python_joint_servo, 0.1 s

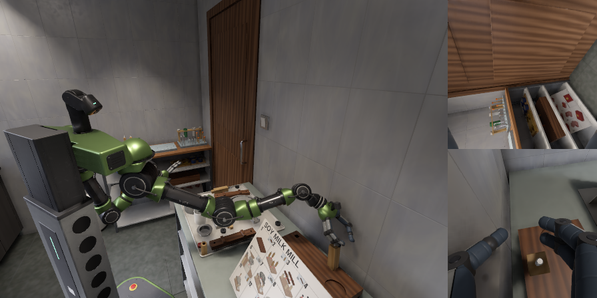R joints 58 56 54 -33 -52 147, 363 -973 187, -55 -64 -54, -76 66 -1, 39, tips 0 -27 145, 12 29 147, -12 30 147. L joints -18 6 126 -2 -101 -2, 595 59 95, 90 -28 -32, -30 14 -95, 126, tips 0 103 127, 12 -102 129, -12 -102 129. Torso joints 459. Base. Camera -406 -867 805, 82 45 -36, 48 -88 -1
right.servo_j([1.010, 0.980, 0.942, -0.575, -0.909, 2.561])
right.gripper.move(0.039)
right.move_thumb(0.000, -0.027, 0.145)
right.move_index(0.012, 0.029, 0.147)
right.move_middle(-0.012, 0.030, 0.147)
left.servo_j([-0.313, 0.100, 2.207, -0.030, -1.767, -0.030])
left.gripper.move(0.126)
left.move_thumb(0.000, 0.103, 0.127)
left.move_index(0.012, -0.102, 0.129)
left.move_middle(-0.012, -0.102, 0.129)
torso.move(0.459)
base.move(0.000, 0.000, 0.000)

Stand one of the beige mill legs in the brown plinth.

right.servo_j([0.986, 1.061, 0.786, -0.658, -0.874, 2.688])
right.gripper.move(0.062)
right.move_thumb(0.000, -0.051, 0.143)
right.move_middle(-0.012, 0.029, 0.147)
left.servo_j([-0.314, 0.104, 2.196, -0.031, -1.763, -0.029])
